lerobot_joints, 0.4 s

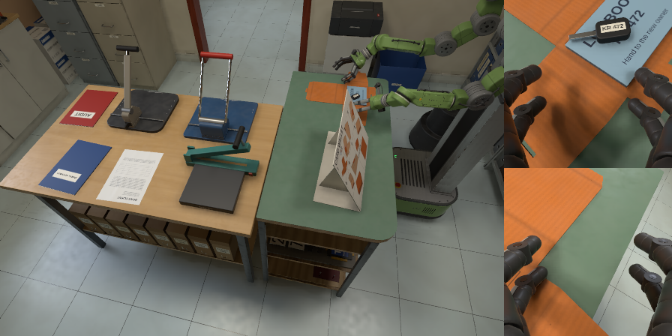R joints 0 -15 47 62 39 -56 60, 644 -124 37, 71 30 -64, 51 -84 18, 92, tips 18 -54 147, 18 54 147, -18 54 147, -18 -54 146. L joints 11 -31 49 79 63 -83 43, 517 133 35, 53 -49 -69, -77 -61 -16, 92, tips 18 54 147, 18 -54 147, -18 -54 147, -18 54 146. Torso joints 772. Base. Camera 736 1394 1075, 19 -58 -79, -97 -24 -6
{"right_j1.pos": 0.1, "right_j2.pos": -14.7, "right_j3.pos": 47.0, "right_j4.pos": 61.6, "right_j5.pos": 38.6, "right_j6.pos": -56.2, "right_j7.pos": 60.1, "right_grip.pos": 73, "right_thumb_x.pos": 18.5, "right_thumb_y.pos": -54.2, "right_thumb_z.pos": 146.7, "right_index_x.pos": 18.4, "right_index_y.pos": 54.0, "right_index_z.pos": 146.7, "right_middle_x.pos": -18.4, "right_middle_y.pos": 53.6, "right_middle_z.pos": 146.9, "right_ring_x.pos": -18.4, "right_ring_y.pos": -54.1, "right_ring_z.pos": 146.4, "left_j1.pos": 11.1, "left_j2.pos": -31.2, "left_j3.pos": 49.4, "left_j4.pos": 78.9, "left_j5.pos": 62.5, "left_j6.pos": -83.0, "left_j7.pos": 42.6, "left_grip.pos": 73, "left_thumb_x.pos": 18.4, "left_thumb_y.pos": 54.2, "left_thumb_z.pos": 146.8, "left_index_x.pos": 18.4, "left_index_y.pos": -54.2, "left_index_z.pos": 146.6, "left_middle_x.pos": -18.4, "left_middle_y.pos": -54.2, "left_middle_z.pos": 146.6, "left_ring_x.pos": -18.4, "left_ring_y.pos": 53.5, "left_ring_z.pos": 146.4, "t1.pos": 771.8, "forward.pos": 0.0, "left.pos": 0.0, "turn_left.pos": 0.0}

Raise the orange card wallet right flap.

{"right_j1.pos": 0.0, "right_j2.pos": -15.4, "right_j3.pos": 47.2, "right_j4.pos": 62.1, "right_j5.pos": 38.3, "right_j6.pos": -56.4, "right_j7.pos": 60.1, "right_grip.pos": 73, "right_thumb_x.pos": 18.5, "right_thumb_y.pos": -54.3, "right_thumb_z.pos": 146.7, "right_index_x.pos": 18.4, "right_index_y.pos": 54.7, "right_index_z.pos": 146.6, "right_middle_x.pos": -18.4, "right_middle_y.pos": 53.7, "right_middle_z.pos": 146.6, "right_ring_x.pos": -18.4, "right_ring_y.pos": -57.5, "right_ring_z.pos": 146.3, "left_j1.pos": 11.0, "left_j2.pos": -31.7, "left_j3.pos": 49.3, "left_j4.pos": 79.5, "left_j5.pos": 62.1, "left_j6.pos": -82.8, "left_j7.pos": 42.1, "left_grip.pos": 73, "left_thumb_x.pos": 18.4, "left_thumb_y.pos": 54.6, "left_thumb_z.pos": 146.7, "left_index_x.pos": 18.4, "left_index_y.pos": -53.8, "left_index_z.pos": 146.1, "left_middle_x.pos": -18.4, "left_middle_y.pos": -53.8, "left_middle_z.pos": 146.1, "left_ring_x.pos": -18.4, "left_ring_y.pos": 56.8, "left_ring_z.pos": 146.1, "t1.pos": 771.4, "forward.pos": -4.4, "left.pos": 0.0, "turn_left.pos": 0.0}
